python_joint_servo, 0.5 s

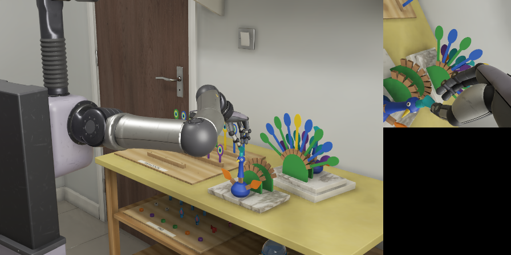R joints 166 88 23 125 -124 -71 42, 469 -336 193, 11 -27 -96, 99 -9 14, 12, tips 13 26 104, 20 51 105, 6 52 105, -8 35 49. Torso joints 731. Base. Camera -810 -1106 660, 77 58 -27, 60 -80 -1
arm.servo_j([2.894, 1.533, 0.400, 2.182, -2.171, -1.245, 0.737])
arm.gripper.move(0.012)
arm.move_thumb(0.013, 0.026, 0.104)
arm.move_index(0.020, 0.051, 0.105)
arm.move_middle(0.006, 0.052, 0.105)
arm.move_ring(-0.008, 0.035, 0.049)
torso.move(0.731)
base.move(0.000, 0.000, 0.000)

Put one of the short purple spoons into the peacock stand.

arm.servo_j([2.473, 1.010, 0.697, 1.990, -1.974, -1.118, 1.052])
arm.gripper.move(0.015)
arm.move_thumb(0.013, 0.026, 0.105)
arm.move_index(0.020, 0.054, 0.105)
arm.move_middle(0.006, 0.053, 0.105)
arm.move_ring(-0.008, 0.034, 0.055)
